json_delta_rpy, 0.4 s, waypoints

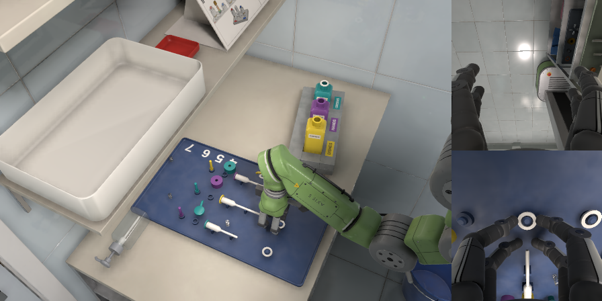R 429 -214 861, 0 0 -100, -7 100 0, 23, tips 18 -19 147, 18 20 147, -18 14 145, -18 -14 145. L 468 360 956, 0 0 -100, 0 -100 0, 126, tips 18 74 147, 18 -74 147, -18 -74 147, -18 74 147. Base. Camera 189 321 1873, 37 -52 -77, -86 -51 -7

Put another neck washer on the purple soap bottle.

{"right": {"position": {"x": 5.7, "y": -22.8, "z": 41.0}, "rotation": {"roll": 0.1, "pitch": 0.6, "yaw": 0.7}, "grip": 0.06, "thumb": {"thumb_x": 0.0, "thumb_y": 3.0, "thumb_z": -1.0}, "index": {"index_x": 0.0, "index_y": -5.3, "index_z": -1.5}, "middle": {"middle_x": 0.0, "middle_y": 0.2, "middle_z": -0.1}, "ring": {"ring_x": 0.0, "ring_y": 0.1, "ring_z": -0.1}}, "left": {"rotation": {"roll": 0.0, "pitch": -0.1, "yaw": 0.0}}, "base": {"forward": 0.0, "left": 0.1, "turn_left": 0.0}}
